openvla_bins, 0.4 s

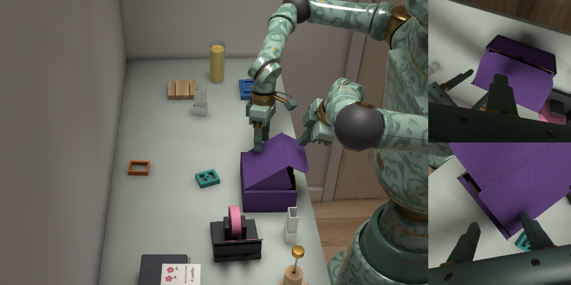R 134 -1 1605, -1 90 43, -34 40 -85, 63. L 239 -4 1525, -37 51 78, -2 83 -55, 0. Base. Camera 1170, 0 -76 -65

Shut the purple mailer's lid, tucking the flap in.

128 128 128 128 128 128 145 128 129 138 125 126 129 0 128 128 128
